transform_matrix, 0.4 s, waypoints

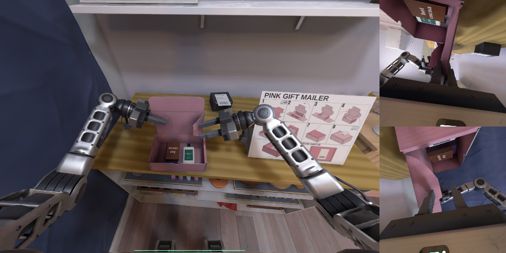R 430 -47 977, 5 91 -42, -100 5 -1, 40. L 488 108 972, -3 -91 -41, 100 -5 4, 9. Base. Head 0 48. Camera 120 0 1345, 67 0 -74, 0 -100 0
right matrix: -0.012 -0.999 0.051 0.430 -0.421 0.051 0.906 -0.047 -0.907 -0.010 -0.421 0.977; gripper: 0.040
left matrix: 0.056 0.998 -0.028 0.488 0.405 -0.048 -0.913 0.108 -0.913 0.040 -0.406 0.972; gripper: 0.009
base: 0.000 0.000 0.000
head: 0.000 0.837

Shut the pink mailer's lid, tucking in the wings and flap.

right matrix: 0.190 -0.972 0.138 0.401 -0.433 0.043 0.900 -0.044 -0.881 -0.230 -0.413 0.941; gripper: 0.012
left matrix: 0.505 0.845 0.176 0.443 0.384 -0.037 -0.923 0.108 -0.773 0.534 -0.343 0.954; gripper: 0.000
